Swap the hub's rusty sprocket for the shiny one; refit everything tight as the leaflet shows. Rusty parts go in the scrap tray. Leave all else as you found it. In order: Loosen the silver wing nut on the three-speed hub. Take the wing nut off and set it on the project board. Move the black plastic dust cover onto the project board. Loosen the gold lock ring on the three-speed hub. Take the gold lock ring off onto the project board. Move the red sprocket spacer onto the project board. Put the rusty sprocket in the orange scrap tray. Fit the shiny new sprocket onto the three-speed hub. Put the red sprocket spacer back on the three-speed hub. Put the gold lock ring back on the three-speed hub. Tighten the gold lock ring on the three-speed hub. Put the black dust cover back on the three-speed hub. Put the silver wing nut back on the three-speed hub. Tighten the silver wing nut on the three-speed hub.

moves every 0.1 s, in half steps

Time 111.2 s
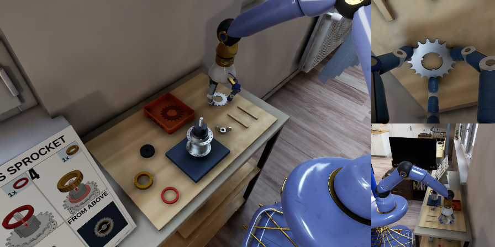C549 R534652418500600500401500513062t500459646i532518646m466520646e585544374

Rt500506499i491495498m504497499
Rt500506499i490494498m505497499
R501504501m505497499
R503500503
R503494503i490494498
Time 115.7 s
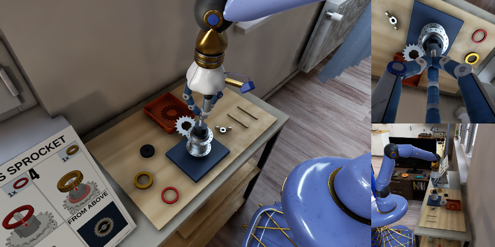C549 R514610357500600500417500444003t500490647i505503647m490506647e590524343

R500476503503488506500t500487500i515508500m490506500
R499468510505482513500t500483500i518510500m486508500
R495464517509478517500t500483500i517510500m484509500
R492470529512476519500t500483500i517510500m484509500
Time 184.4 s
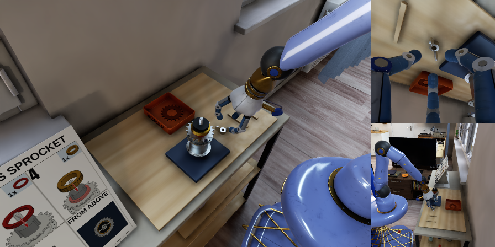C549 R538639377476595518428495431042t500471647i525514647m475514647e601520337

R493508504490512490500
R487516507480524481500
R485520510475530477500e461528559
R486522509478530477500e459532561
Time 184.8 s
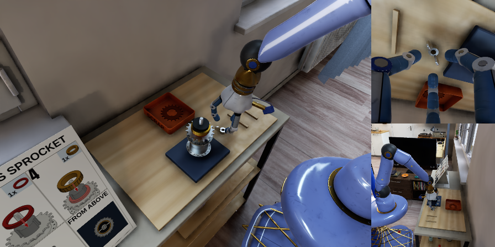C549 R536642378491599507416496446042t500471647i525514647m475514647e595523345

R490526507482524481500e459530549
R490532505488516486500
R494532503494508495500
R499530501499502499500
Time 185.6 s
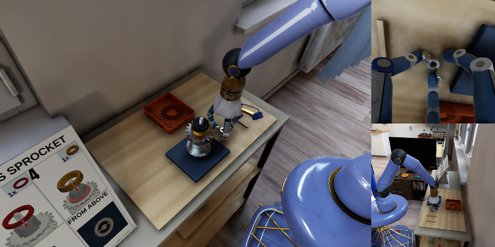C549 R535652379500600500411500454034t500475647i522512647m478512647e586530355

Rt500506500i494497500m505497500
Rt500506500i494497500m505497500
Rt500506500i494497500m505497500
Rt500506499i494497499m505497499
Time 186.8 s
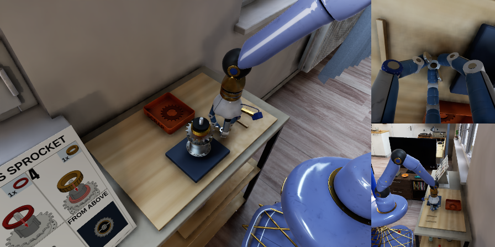C549 R535652379500600500411500454015t500486646i514509647m486507646e586530355

hold
hold
R500494500
R500488500
R500482500
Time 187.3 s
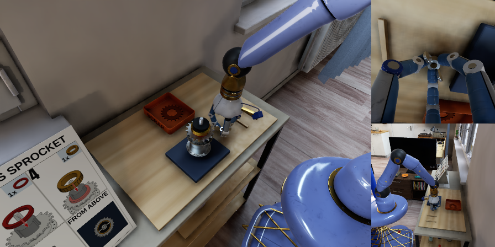C549 R535651379500600500411500455015t500486646i514509647m487507646e586530355

R500478500500494500500
R500470500503480503500
R500462497507466507500
R500450497513454512500
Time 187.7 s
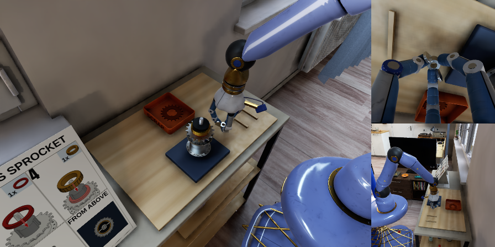C549 R534644379498600502418499443015t500486646i514509647m486507646e590527351

R498442496516446515500
R497440492519440515500
R495440490523436513500
R493440490524432509500
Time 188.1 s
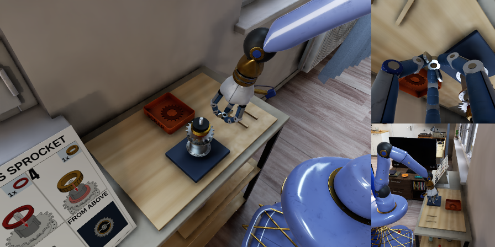C549 R533631378483598513451503413014t500486646i514509647m487507646e601520339

R490442488524430506500
R485444483523428499500
R482444481518428492500
R478446479517426488500
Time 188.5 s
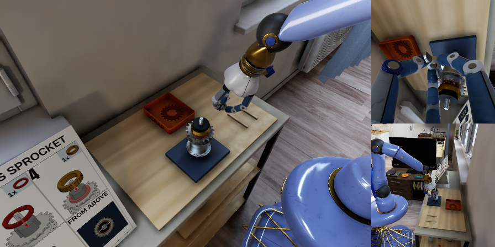C549 R530619374475595517503518402014t500486646i514509647m487507646e606518328

R475450477515426487500
R472454471511428483500
R469460468505428480500
R464468466501430476500
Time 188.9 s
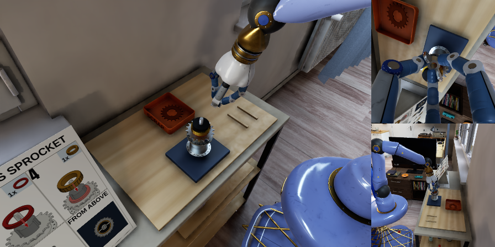C549 R524609368479597511556521420014t500486646i514509647m486507646e605518328

R461476463496436475500i488492494m511496494
R458490460494440475500
R459504462494446478500
R469518471497452483500
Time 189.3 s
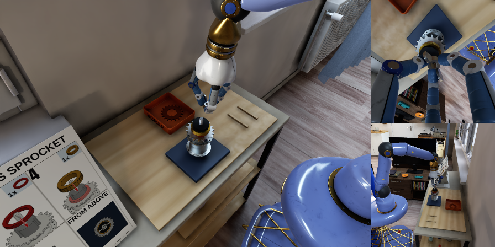C549 R516606360495600502589505454014t500486646i514509647m487508646e595522342

R483524484497460489500
R493516493497478494500
hold
R501500499500500503500
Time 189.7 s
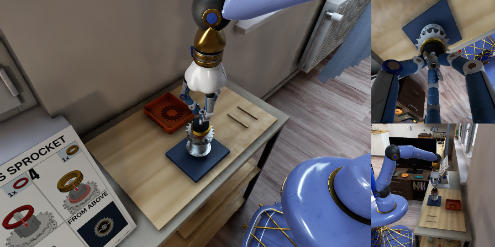C549 R513609358501600500596499471014t500486646i514509647m487508646e590525347

hold
R500500500500500500500
hold
hold
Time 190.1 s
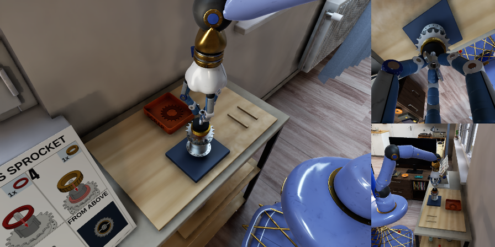C549 R513610357500600500596500471014t500486646i514509647m487508646e591525347

R499502499
R499508499
R499512499
R501512499e500504508
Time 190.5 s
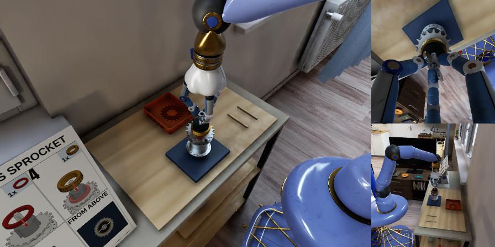C549 R513611357500600500596500471014t500486646i514509647m487508646e590525347

R501508499
R500502500
hold
Ri487492493m510495495
hold
R500504500
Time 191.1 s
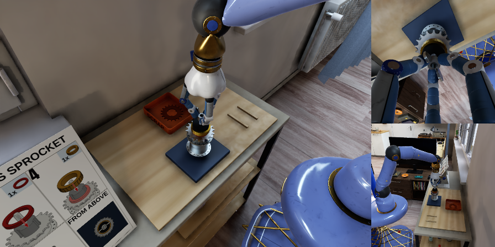C549 R513612357500600500596500471014t500486646i514509647m487508646e590526348

R500510500
R500514500
R500514500
R500510500
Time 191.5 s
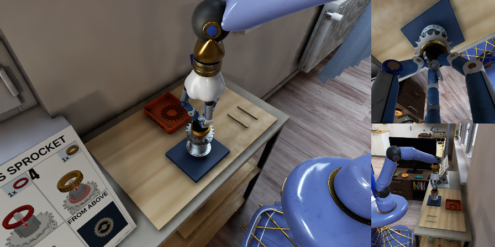C549 R513615357500600500596500471014t500486646i514509647m487508646e590526349

hold
hold
R501500501500516500500
R503500503500536500500
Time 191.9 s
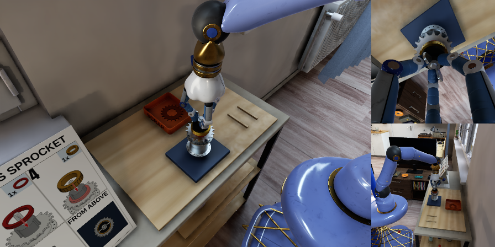C549 R513615357500600500594500467014t500486646i514509647m487508646e590526349

R503500503500566500500
R501500501500592500500
R501500501499604499500
R501500501497606500500
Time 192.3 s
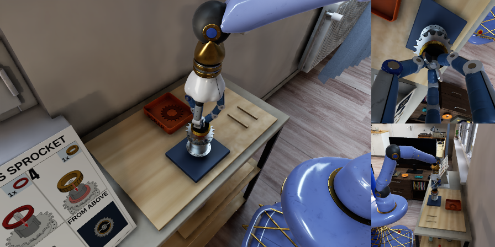C549 R513615357500600500557500418014t500486646i514508647m487508646e589525345

R501502501500606500500
R503500500500606500500
R500500500499606499500
R500502500499606499500
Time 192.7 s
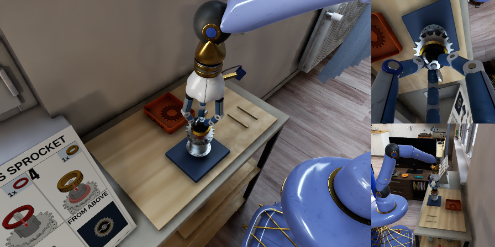C549 R513615357500600500481500402014t500486646i514508647m487508646e588524341

R500502500499606499500
R500500500499606501500
R500500500499606501500
R500502500499606499500
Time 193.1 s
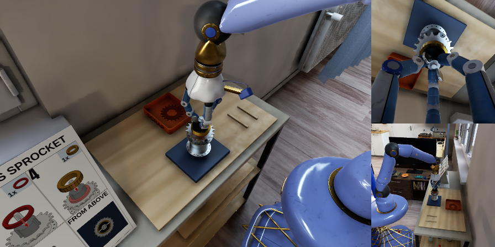C549 R514615357499600500416500446014t500486646i514508647m487508646e587524338

R499502499499606499500
R499502499500606500500t501508496m509494495
R500502500500606500500
R499502501497606500500
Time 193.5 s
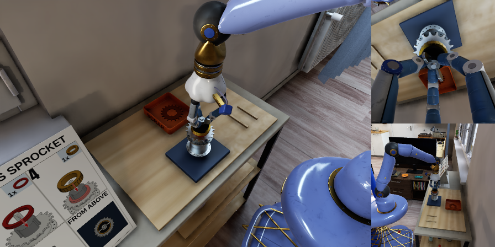C549 R514616357500600500403500523014t500486646i514508647m487507646e586523336

R499502501497606500500
R499500501500606500500
R499500501500606500500
R499502501500606500500
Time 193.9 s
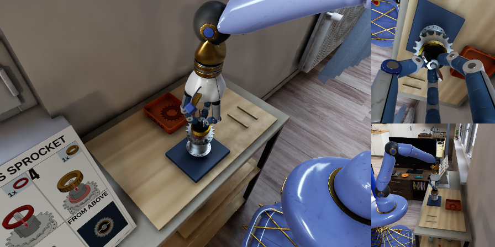C549 R514615357500600500449500586014t500485646i514508647m487507646e586523333

R499502501499606499500
R499502501499606499500t501509496i486494493
R499502501500608500500
R499502501500608500500
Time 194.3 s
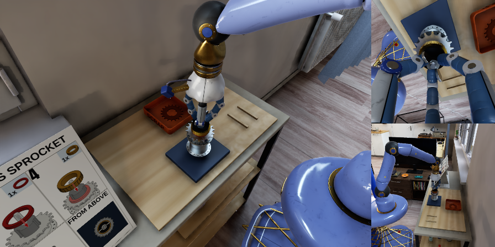C549 R514616357500600500527500596014t500485646i513508647m487506646e585523331

R499502501500606500500
R499502501500606500500
R499502501500606500500
R500502503499598499500t501507497i491494495m507497497
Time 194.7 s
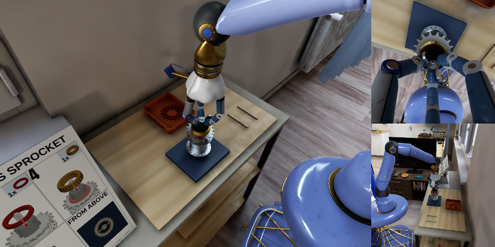C549 R514616357500600500588500548014t500485646i513508647m486506646e584523329

R500502503499560499500t500502499i497498499m503499499
R500502503500518500500t500499500i501500500m499500500
R500502500500494500500t500498500i501501500m499501500
R499502501500484500500t500498500i501501500m499501500
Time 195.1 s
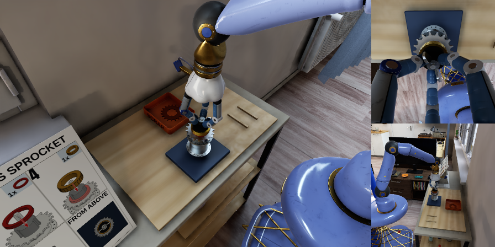C549 R514616357500600500597500525018t500483647i515509647m485507646e584523329

R500500503500476500500t500498500i502501500m498501500
R501500501501462501500t500494500i505503500m496504500
R501500501501434501500t500489500i510505500m490508500
R500500500501408501500t500485500i513507500m484514500
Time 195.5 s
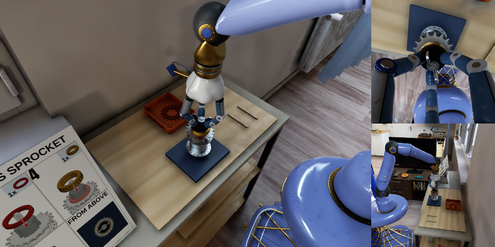C549 R513616357500600500584500554029t500477647i519512647m479508646e584523330

R500498500501394501500t500485500i514507500m481517499
R500498500503392500500m484515499e505500515
R500498500501392499500m494505500
R500500500500392500500m503497501
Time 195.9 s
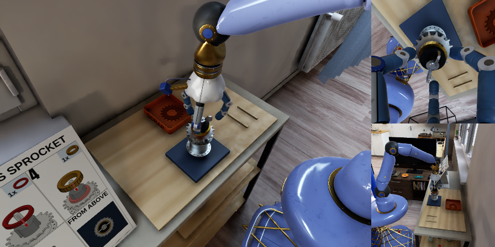C549 R513616357500600500519500598065t500462647i532518647m461525646e585523332

R500500500500394500500m506495501
R501498501501394501500
R500498500501392501500
R500500500500392500500m501499500
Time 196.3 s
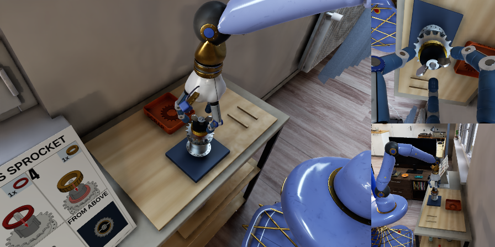C549 R514615357499600500442499581061t500462647i533519647m466520646e586523334

R500500500500394500500
R500500500500394500500
R500498500501394501500
R500500500501392501500
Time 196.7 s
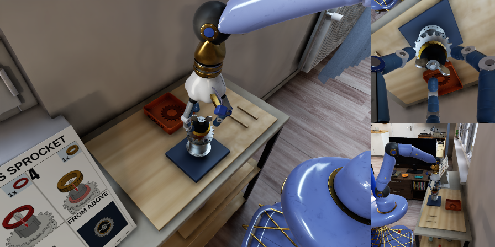C549 R513615357500600500401500514061t500462647i533519647m466520646e587524336

R500500500503392500500
R500498500503394500500
R500498500500394500500
R500500500500392500500
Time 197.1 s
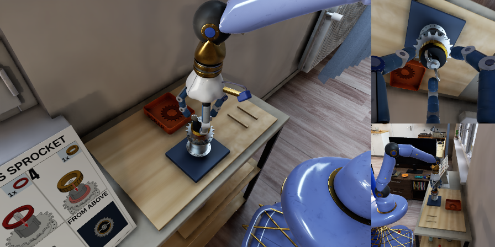C549 R513615357500600500422500438061t500462647i533519647m466519646e587524338

R500500500501392501500
R501500499501394501500
R503498500503394500500
R500498500503392500500
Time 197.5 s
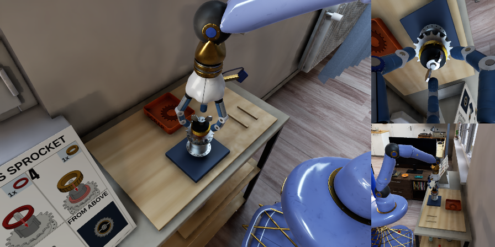C549 R514615357500600500492500400061t500462647i533519647m466519646e588524341

R500500500500392500500e505504524
R500500500500394500500
R500500500501394501500
R500498500501400501500
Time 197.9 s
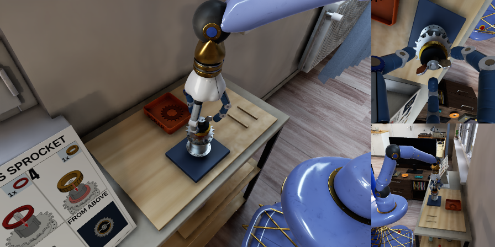C549 R513615357500600500567500426061t500462647i533519647m466519646e589525345

R501498501500438500500
R500500500
hold
R500500500
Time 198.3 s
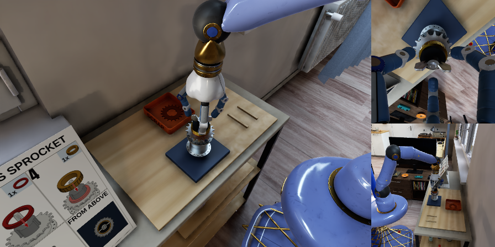C549 R513615357500600500585500447061t500462647i533519647m466519646e589525347

Rt500503500i497498500m502499500
R500500500500502500500t500505500i495497500m504498500
R500500497500504500500t500505500i495497500m504498500
R500500497500504500500t500505500i495497500m504498500
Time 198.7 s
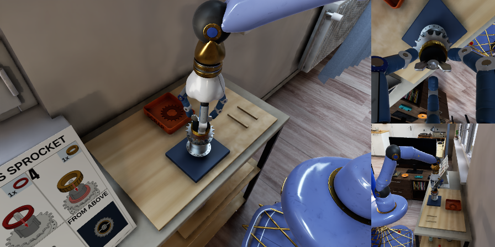C549 R513615357500600500583500445051t500467647i529516647m470518646e589525347

R500500500500504500500t500505500i495497500m504498500
R500500500500504500500t500505500i495497500m504497500
R500500500500506500500t500505500i495497500m504497500
R500500500500506500500t500505500i495497500m504498500
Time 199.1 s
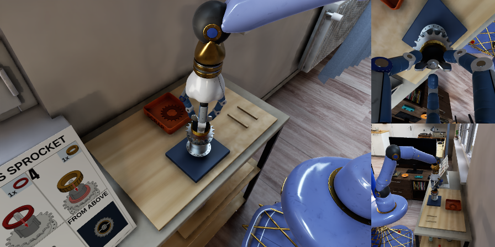C549 R513615357500600500581500442039t500473647i523513647m475515646e589525347

R500500500500504500500t500505500i495497500m504498500
R500498500500506500500t500505500i495497499m504498500
R500498500500510500500t500505500i495497499m504498500
R500500500500514500500t500505500i495498500m504498500
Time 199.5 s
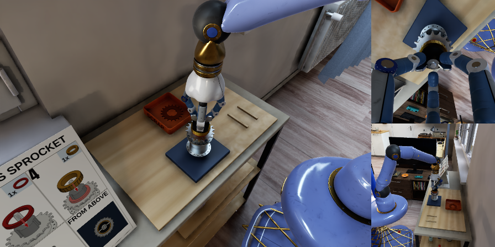C549 R513615357500600500578500437027t500480647i517509647m479512646e589525346

R500500500500522500500t500505500i496498500m504498500
R500500500500554500500t500505500i495498500m504497500
R500500500500590500500t500505500i494498499m504497500
R499500499499606499500t500500499i493498499m504497500
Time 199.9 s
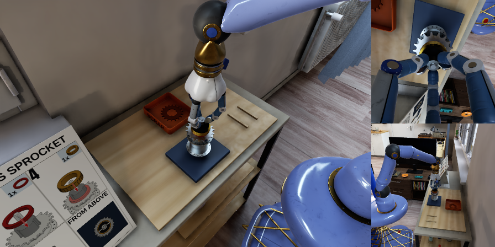C549 R514615357500600500538500408019t500484647i516507648m484509647e589525344

R500500497497608500500t500499500i493498499m504498500
R499500499500608500500i492498499m504498500
R499500499500608500500i492498499m501500500
R499500499499608499500i491498498m500500499
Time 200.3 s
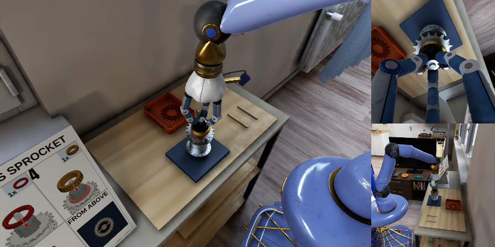C549 R514615357500600500459500409017t500483647i515504649m485508647e588524340

R497500500499610499500t500504498i491499496m505498498
R497502500500610500500t500507497i488498494m510495496
R499500501499608501500t500510495i484496491m513493493
R499500501499608501500t500509496m512493494
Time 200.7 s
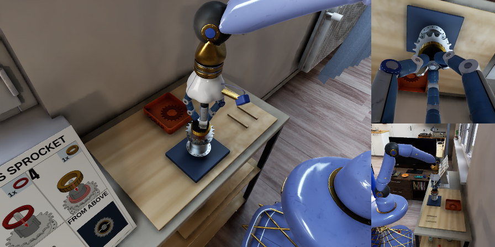C549 R514616357500600500405500467014t500485646i513502647m486508647e587523337

R499500501499608499500
R499498501499608499500i485497493
R499500501500608500500
R499500501500608500500i485498493
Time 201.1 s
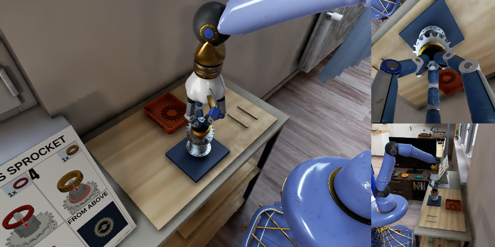C549 R513616357500600500412500547014t500485646i513502647m486508647e586523335

R500500503499608499500
R500500503497608500500
R501500501500608500500
R501500501500608500500
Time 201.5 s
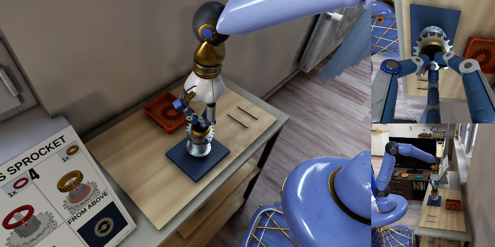C549 R513616357500600500474500596014t500485646i513502647m486509647e585523333

R501500501499608499500
R501500501497608500500
R501500501500610500500t500507497i484499493m512491493
R503500500500610500500
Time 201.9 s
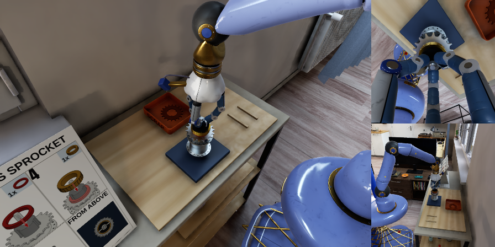C549 R513616357500600500553500585014t500485646i513503647m486508647e584523331

R501500499499608499500
R501500499499606499500
R501500499500600500500t500505497i489498495m509494495
R501500499500562500500t500502499i496500498m503498498
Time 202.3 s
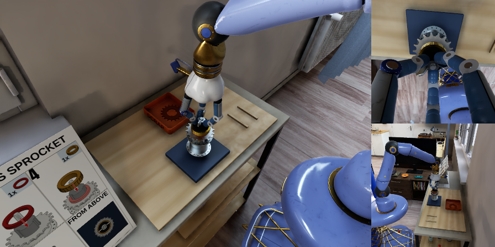C549 R513616357500600500597500526014t500485646i514503647m486508647e584523329

R500500497500518500500t500499500i501500500m499500500
R500500497500494500500t500499500i501501500m499500500
R501500499500486500500t500498500i501501500m498500500
R501500499500476500500t500497500i501502500m498501500
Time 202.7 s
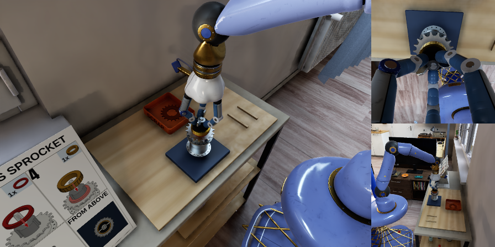C549 R513616357500600500595500530019t500483646i516503648m484509647e584523329

R500500500500462500500t500494500i505505499m495503500
R500498500500434500500t500489500i511511499m491505500
R500500500500408500500t500485500i514513499m487507500
R500500500501396501500t500484500i514511500m486508500e508500515
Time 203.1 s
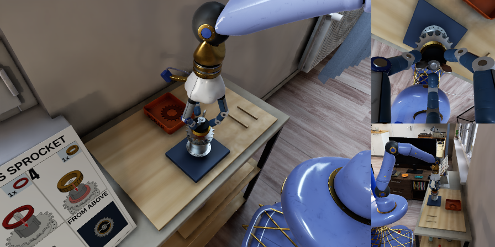C549 R513616357500600500565500576045t500469646i527515647m474515647e584523330

R500500500501392501500t500490500i508506500
R501498501500392500500i504503500m495503500
R500498500500394500500
R500500500500394500500
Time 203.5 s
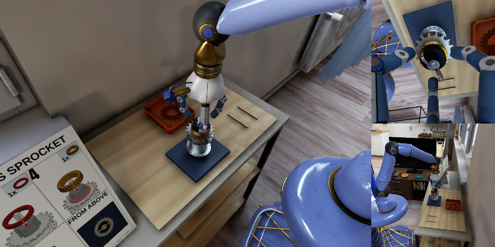C549 R513615357500600500489500599060t500462646i533519647m467519647e585523333

R500500500500392500500
R499500501501394501500
R501500501501394501500
R500498500500392500500
